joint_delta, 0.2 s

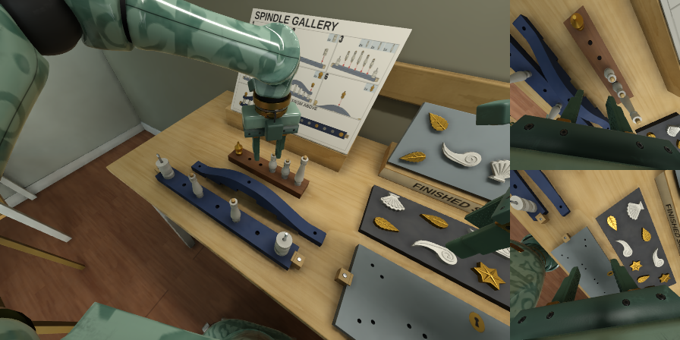R joints 122 64 -82 138 158 -125 72, 350 -244 208, 1 0 -100, 75 -66 1, 56. L joints 129 16 -116 93 140 -86 114, 513 57 132, -2 0 -100, 36 -93 -1, 42. Torso joints 221. Base. Head 13 50. Camera 194 17 449, 63 14 -76, 22 -98 0

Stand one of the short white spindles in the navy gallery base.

R500500500500500501500500 L477456490404507496513500 B500500500
